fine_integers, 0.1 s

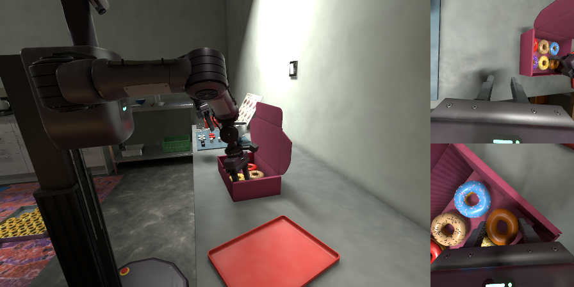R 519 -68 29, 19 -18 -97, -70 -72 0, 66. L 472 309 168, 28 -40 -87, -7 -92 39, 35. Base. Camera 306 -732 431, 16 94 -31, 98 -19 -6
51858,-6847,2918,28017,-11402,3691,6627,47206,30912,16823,27011,-184,4086,3507,0,0,0

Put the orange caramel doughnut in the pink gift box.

51948,-6892,2144,28027,-11351,3650,8027,47199,30926,16818,27008,-186,4095,3507,-3,-1,-1
